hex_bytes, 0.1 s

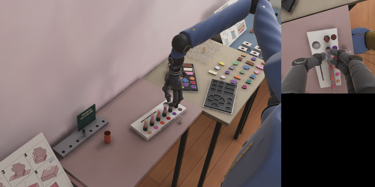R 210 1114 1206, 1 100 -6, 56 -5 -83, 8, tips 0 -17 176, 15 14 177, -15 15 178. Camera 1211, 3 66 75, 100 -4 0

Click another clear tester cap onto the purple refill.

80180981E800800800FFF80080F7FF8007F27FF8007F37FF
